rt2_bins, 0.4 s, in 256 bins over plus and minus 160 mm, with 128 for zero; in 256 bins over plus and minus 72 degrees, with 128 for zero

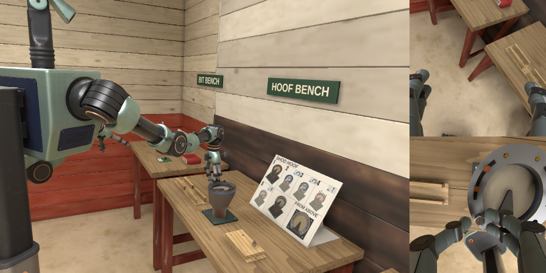R 663 -284 179, 0 0 -100, -47 -88 0, 18, tips 0 -17 145, 12 18 146, -12 19 147. L 545 235 279, 67 -1 -75, 27 -93 25, 126, tips 0 75 145, 12 -74 147, -12 -74 147. Base. Camera -456 -837 675, 86 46 -22, 48 -87 4

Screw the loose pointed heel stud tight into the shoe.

0 126 127 128 128 128 209 219 128 128 128 128 128 128 128 128 128 128 128 128 128 128 128 0 128 128 128 128 128 128 128 128 128 128 128 128
